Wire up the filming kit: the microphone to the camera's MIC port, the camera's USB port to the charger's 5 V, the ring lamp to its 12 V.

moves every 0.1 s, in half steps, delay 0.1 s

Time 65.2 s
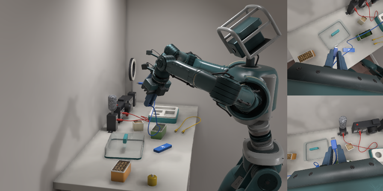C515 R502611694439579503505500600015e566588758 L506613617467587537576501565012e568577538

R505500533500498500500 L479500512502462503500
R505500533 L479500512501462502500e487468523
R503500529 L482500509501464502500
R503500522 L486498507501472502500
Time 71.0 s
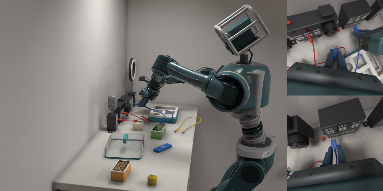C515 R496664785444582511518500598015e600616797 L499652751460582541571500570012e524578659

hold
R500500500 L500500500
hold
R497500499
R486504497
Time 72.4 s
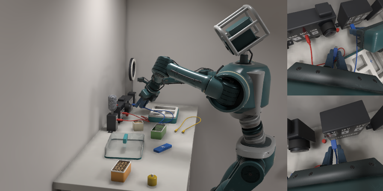C515 R492665785444582511518500598015e597616795 L500654753460582541571500570012e525580661

R488500501
R487500502
R487498502
R488500503
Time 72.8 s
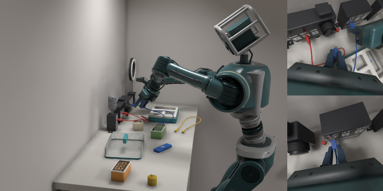C515 R490665785444582511518500598015e595616794 L500653753460582541571500570012e525580661

hold
R492500503
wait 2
R488500503
R482502505
R477502506
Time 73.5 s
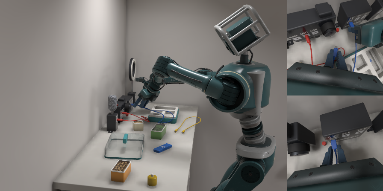C515 R490665785444582510518500598015e594616793 L500653753460582541571500570012e525580661

R479502504
hold
R485502503
R492502503 L496504501
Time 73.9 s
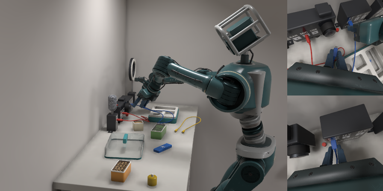C515 R489665785445583510518500598015e593616792 L500653753460582541571500570012e525580661

R498502501
R500502500
R500500500
hold
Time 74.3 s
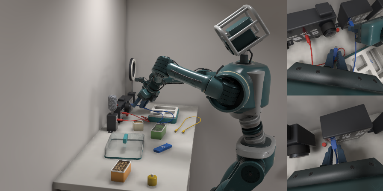C515 R489665785444582511518500598015e594616793 L499654752460582541571500570012e525580661

hold
R500500500500500500511 L496500498500492500500
L491502494500484500500
R500500500 L487504492500476500500
L485504488498472501500
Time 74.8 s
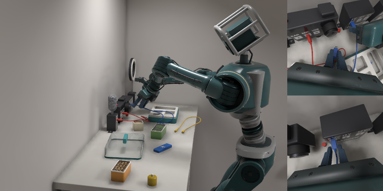C515 R489665785444582510518500598025e594616793 L499654752458582539567500574012e525580662

R503492498e503488505 L484504487498468501500
R512482497 L484504487500466500500
R524466493500496500500 L484506487500466500500
R532458491500492500500 L483506485498466501500
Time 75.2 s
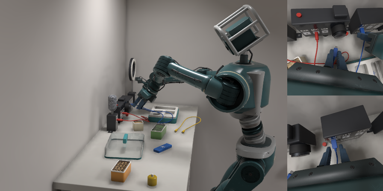C515 R490663785444582511518499598026e595615794 L495655749450582529550500587012e527580665

R527464490498482501500 L484506487498468501500
R518480488500472500500 L482506488500468500500
R512490485500464500500 L477514491500472500500
R511492483500464500500 L474520493500480500500
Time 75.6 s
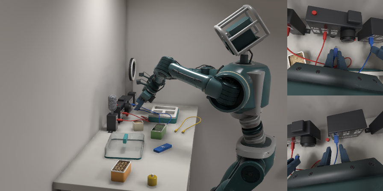C515 R495657783443582504506500600026e600612798 L492656747445582516528500596012e529582669

R512492485500464500500 L473522499500490500500
R512492485500464500500 L475522502500496500500
R512494485500464500500 L485514503
R513494487500464500500
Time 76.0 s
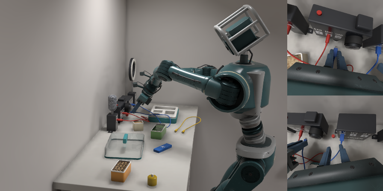C515 R497655780443582490483500599026e603612799 L487659746444582511518500598012e529587672

R514492486500464500500
R514492486500464500500
R513492484500464500500
R513494484500464500500
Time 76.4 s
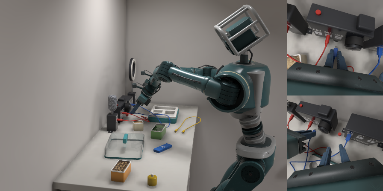C515 R500654777448582476458500591026e603613800 L486661746443582511518500598012e529588673

R511494488500472500500
R509496492500480500500
R504498495500488500500
hold
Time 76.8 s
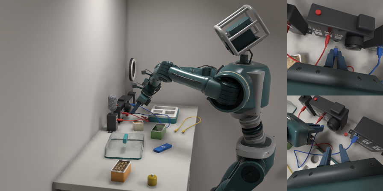C515 R503652774455582464438500578026e602613799 L486661746443582511518500598012e529588672

hold
hold
L489498502501500504500
L478494503500500507500
L473494506501500509500
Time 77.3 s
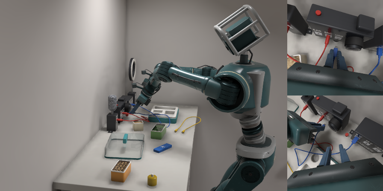C515 R503652774456582463436500577026e602613799 L485660746443581511518500598012e530588673

L474494505501500509500e497514499
L485496503502500506500
hold
hold
